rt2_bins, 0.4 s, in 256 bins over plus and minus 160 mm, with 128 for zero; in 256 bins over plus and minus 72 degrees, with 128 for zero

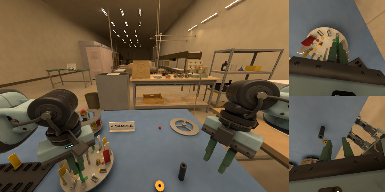R 413 -217 155, -12 24 -96, -87 -49 -1, 28. L 437 189 124, -1 0 -100, -61 79 0, 5. Base. Camera 228 -4 433, 94 -4 -35, -5 -100 0

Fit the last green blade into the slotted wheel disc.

0 128 128 128 128 128 128 189 128 128 120 128 128 128 255 128 128 128
